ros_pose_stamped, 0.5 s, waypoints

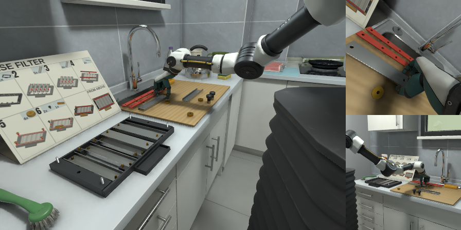R 505 -616 29, 0 0 -100, 93 -38 0, 27, tips 15 18 124, 15 76 126, 6 44 67, -10 41 59, -22 41 54. Base. Camera 305 300 359, 15 -89 -43, -99 -15 -2
pose: {position: {x: 0.5049, y: -0.6160, z: 0.0287}, orientation: {x: -0.829, y: -0.559, z: 0.002, w: 0.000}}
gripper: {position: 0.0272}
thumb: {thumb_x: 0.0147, thumb_y: 0.0182, thumb_z: 0.1243}
index: {index_x: 0.0151, index_y: 0.0764, index_z: 0.1256}
middle: {middle_x: 0.0064, middle_y: 0.0444, middle_z: 0.0668}
ring: {ring_x: -0.0099, ring_y: 0.0413, ring_z: 0.0593}
little: {little_x: -0.0218, little_y: 0.0409, little_z: 0.0539}
base: {forward: 0.0000, left: 0.0000, turn_left: 0.000}

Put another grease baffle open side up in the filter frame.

pose: {position: {x: 0.5142, y: -0.5940, z: 0.0445}, orientation: {x: -0.829, y: -0.559, z: 0.002, w: 0.000}}
gripper: {position: 0.0283}
thumb: {thumb_x: 0.0148, thumb_y: 0.0172, thumb_z: 0.1243}
index: {index_x: 0.0151, index_y: 0.0765, index_z: 0.1256}
middle: {middle_x: 0.0064, middle_y: 0.0439, middle_z: 0.0731}
ring: {ring_x: -0.0097, ring_y: 0.0402, ring_z: 0.0651}
little: {little_x: -0.0211, little_y: 0.0391, little_z: 0.0589}
base: {forward: 0.0000, left: 0.0001, turn_left: 0.000}
